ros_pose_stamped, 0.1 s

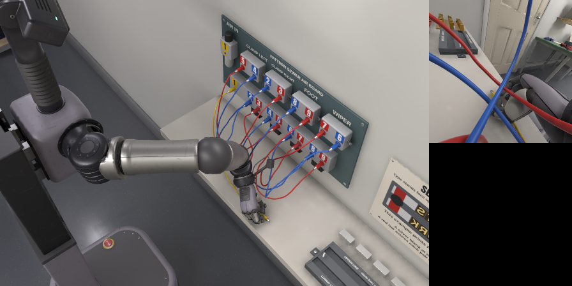R 429 -382 5, 32 -42 -85, -79 -61 0, 1, tips 15 29 87, 16 49 88, 5 37 61, -8 34 54. Base. Camera -102 -914 1269, 36 52 -77, 80 -60 -4
pose: {position: {x: 0.4289, y: -0.3817, z: 0.0052}, orientation: {x: 0.864, y: -0.423, z: 0.247, w: 0.120}}
gripper: {position: 0.0010}
thumb: {thumb_x: 0.0146, thumb_y: 0.0293, thumb_z: 0.0875}
index: {index_x: 0.0157, index_y: 0.0491, index_z: 0.0880}
middle: {middle_x: 0.0052, middle_y: 0.0367, middle_z: 0.0606}
ring: {ring_x: -0.0082, ring_y: 0.0337, ring_z: 0.0542}
base: {forward: 0.0000, left: 0.0000, turn_left: 0.000}

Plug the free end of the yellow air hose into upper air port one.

pose: {position: {x: 0.4288, y: -0.3820, z: -0.0015}, orientation: {x: 0.865, y: -0.421, z: 0.247, w: 0.119}}
gripper: {position: 0.0123}
thumb: {thumb_x: 0.0142, thumb_y: 0.0222, thumb_z: 0.0899}
index: {index_x: 0.0142, index_y: 0.0568, index_z: 0.0921}
middle: {middle_x: 0.0055, middle_y: 0.0367, middle_z: 0.0628}
ring: {ring_x: -0.0082, ring_y: 0.0334, ring_z: 0.0555}
